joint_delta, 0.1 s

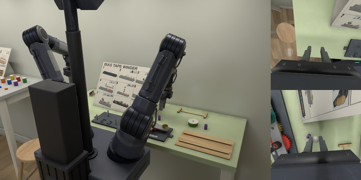R joints -7 31 1 100 -16 51 -68, 470 -141 69, 1 14 -99, 100 -5 1, 21. L joints 58 5 35 103 -24 66 -14, 354 412 151, 0 0 -100, 0 -100 0, 31. Torso joints 493. Base. Camera -662 -608 663, 81 46 -37, 48 -87 -2

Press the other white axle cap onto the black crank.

R487416498593503496535479 L500500500500500500501500 B500500500
